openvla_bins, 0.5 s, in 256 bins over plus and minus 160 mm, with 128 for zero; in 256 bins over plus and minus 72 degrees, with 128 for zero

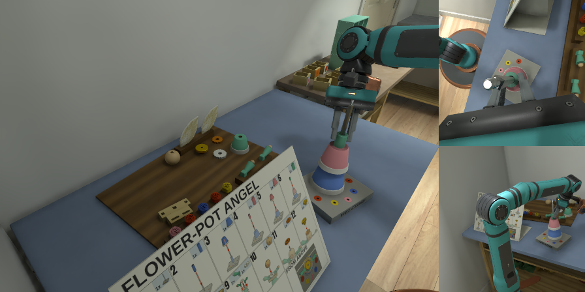R 313 -25 722, -15 98 13, -96 -17 23, 26. Base. Camera 586, 1 -81 -58

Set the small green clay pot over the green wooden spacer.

129 126 128 128 128 128 94 128 128 128
